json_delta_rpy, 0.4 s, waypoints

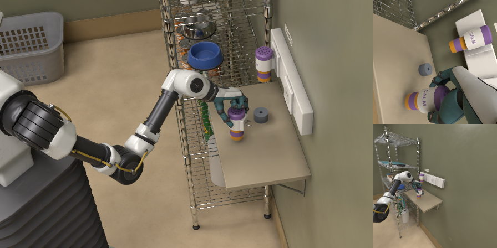R 564 -379 92, -1 -41 -91, 99 -12 5, 44, tips 5 14 123, 25 72 125, 7 75 125, -10 43 56, -22 42 51. Base. Camera -526 -1239 1457, 50 50 -70, 63 -77 -9

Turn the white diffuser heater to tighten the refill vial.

{"arm": {"position": {"x": -3.3, "y": 1.9, "z": -1.3}, "rotation": {"roll": 0.2, "pitch": -0.2, "yaw": 18.4}, "grip": 0.30, "thumb": {"thumb_x": 10.7, "thumb_y": 46.1, "thumb_z": -15.2}, "index": {"index_x": -3.8, "index_y": -20.1, "index_z": -6.7}, "middle": {"middle_x": -1.1, "middle_y": -24.0, "middle_z": -9.0}, "ring": {"ring_x": -0.3, "ring_y": -0.7, "ring_z": 0.5}, "little": {"little_x": 0.4, "little_y": 0.1, "little_z": 0.1}}, "base": {"forward": -0.2, "left": 0.1, "turn_left": 0.0}}
